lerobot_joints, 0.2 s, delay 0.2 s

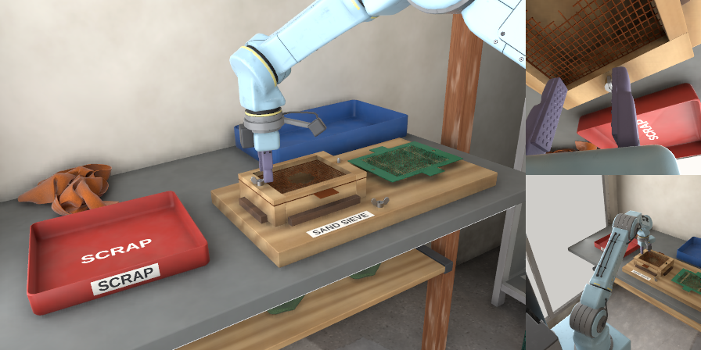R joints -14 52 7 69 -25 71 -68, 670 195 903, 0 0 -100, -94 34 0, 43. Torso joints 492. Camera 3 541 1230, 82 -41 -40, -48 -88 -7
{"j1.pos": -14.2, "j2.pos": 51.7, "j3.pos": 6.8, "j4.pos": 68.7, "j5.pos": -25.5, "j6.pos": 70.6, "j7.pos": -68.4, "grip.pos": 60, "t1.pos": 491.6}

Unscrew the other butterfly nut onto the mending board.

{"j1.pos": -14.4, "j2.pos": 57.0, "j3.pos": 6.6, "j4.pos": 57.1, "j5.pos": -28.0, "j6.pos": 78.3, "j7.pos": -73.7, "grip.pos": 59, "t1.pos": 491.6}
